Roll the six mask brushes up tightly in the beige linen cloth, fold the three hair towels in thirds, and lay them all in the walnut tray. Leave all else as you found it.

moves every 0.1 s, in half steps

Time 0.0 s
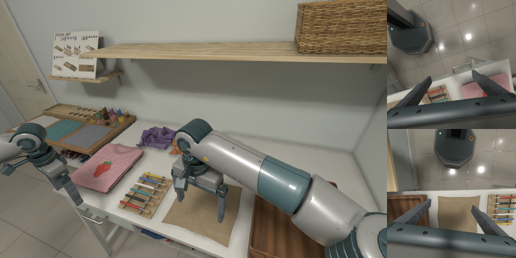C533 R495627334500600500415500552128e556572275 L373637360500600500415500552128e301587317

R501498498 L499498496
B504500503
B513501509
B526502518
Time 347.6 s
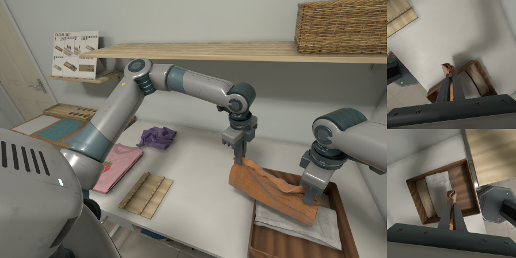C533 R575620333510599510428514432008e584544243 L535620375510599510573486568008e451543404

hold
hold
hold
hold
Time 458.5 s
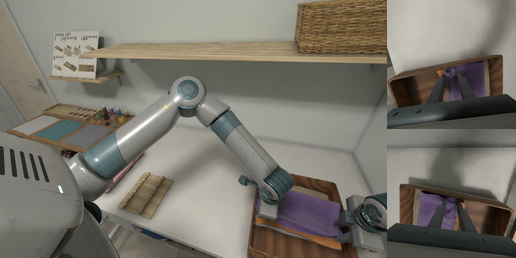C533 R610663330511595530465532412048e596576228 L555663353511595530535468588047e490552375

R494498492486500503500e498488531 L494500492486500503500
R493498490486500503500e498488528 L494500489485500505500
R491498486486500506500 L491498483485500505500
R489498479485500508500 L488498478485500505500
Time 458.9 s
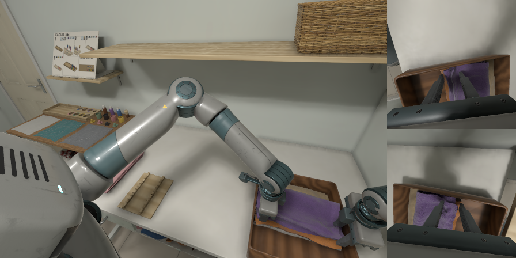C533 R609663328509597522465523409048e595574232 L554663351509597521536477591048e488554378

R488498475483500506500 L486498471483500506500
R486498471483500506500 L485498467483500506500
R485498469480500506500 L483498465482500508500
R485498469480500506500 L483498465482500508500e496516513
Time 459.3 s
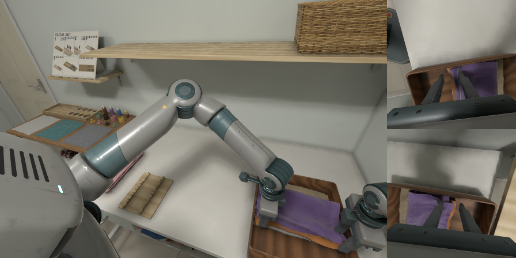C533 R607663324505599512464513408048e595573234 L552663345505599512536487592048e487556381

R485496472482500508500 L485498467482500508500
R486494474485500505500 L486496471483500506500
R489480479489500503500 L489484476
R491466486 L491466483
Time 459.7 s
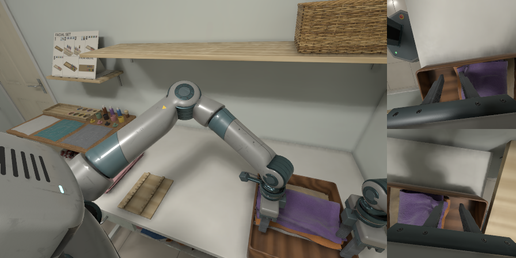C533 R606662320502600504464504407048e595572235 L550662341501600503537496593048e486558383

R494444497e494474500 L496446493
R496432504500500500500e493470502 L500430503
R498422517e491464513 L508422512501500499500
R500418527501500499500e489464523 L514420524
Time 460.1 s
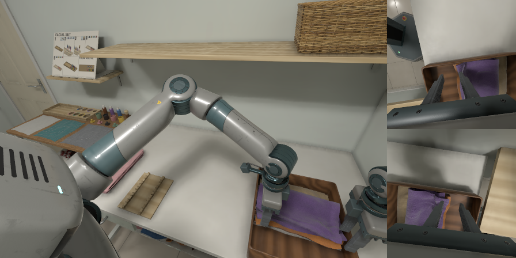C533 R606651321502600504464504407048e594567235 L551651341502600504537496593048e484553383

R503422538 L520424532
R504430542 L521430536
R506442544 L521444536503500500500
R504456539503500500500 L518456533
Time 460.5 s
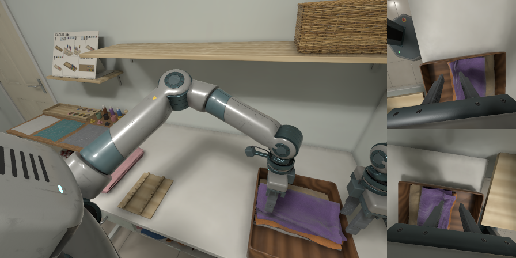C533 R607640328502600504464505407048e592562240 L555640347502600504537495593048e481549383

R501472525 L511474524
hold
hold
L497496500
hold
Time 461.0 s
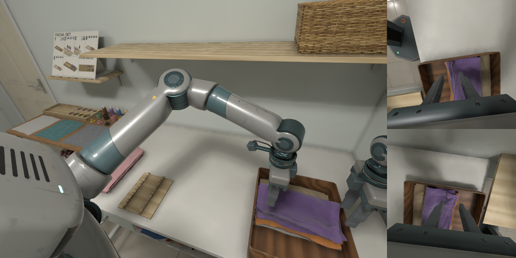C533 R607638330502600505464506407048e591561243 L556638349502600505537495593048e481549383

hold
R496482499500504500505 L492480503500504500506e494492500
R494466497500508500514 L483462506500508500514e483480503
R488446495500512500500 L471442511500510500500
